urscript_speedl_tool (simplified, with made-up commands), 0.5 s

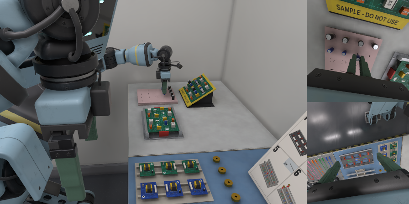R -99 223 250, 0 100 0, -10 0 100, 110. L 63 518 1119, 1 100 0, 8 0 -100, 11. Base. Camera 570, 0 47 88, 100 -1 0

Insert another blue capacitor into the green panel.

right: speedl(in_tool([0.000, 0.000, 0.000, 0.00, 0.00, 0.00]), a=5)
right: rq_move(0)
left: speedl(in_tool([-0.009, 0.072, -0.056, -0.01, 0.00, 1.13]), a=5)
left: rq_move(241)
set_base([0.000, 0.000, 0.000])
